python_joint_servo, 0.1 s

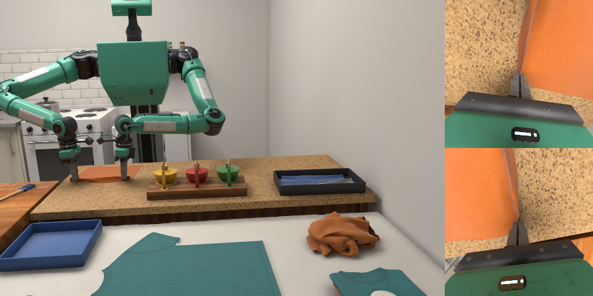R joints 67 49 -95 110 -113 69 -23, 500 -213 24, 3 8 -100, 100 -4 3, 2. L joints 50 17 -74 96 53 -91 159, 510 -18 24, 2 -9 -100, -100 4 -2, 2. Torso joints 753. Base. Camera 2007 298 503, -97 5 -25, 6 100 -3
right.servo_j([1.165, 0.863, -1.665, 1.925, -1.966, 1.207, -0.402])
right.gripper.move(0.002)
left.servo_j([0.871, 0.294, -1.284, 1.680, 0.923, -1.582, 2.781])
left.gripper.move(0.002)
torso.move(0.753)
base.move(0.000, 0.000, 0.000)

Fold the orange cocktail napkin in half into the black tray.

right.servo_j([1.203, 0.899, -1.640, 2.010, -1.970, 1.248, -0.364])
right.gripper.move(0.000)
left.servo_j([0.896, 0.305, -1.262, 1.769, 0.913, -1.637, 2.827])
left.gripper.move(0.000)
